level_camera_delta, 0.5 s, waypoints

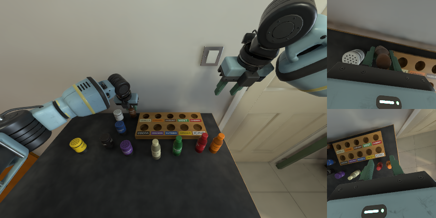R 217 210 325, 0 94 34, 100 0 0, 45. L -188 428 480, 0 94 34, 100 1 -1, 37. Base. Head 0 42. Camera 1351, 0 67 74, 100 0 0

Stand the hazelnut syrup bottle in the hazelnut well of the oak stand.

R500500500 L522457496500500500494 B500500500
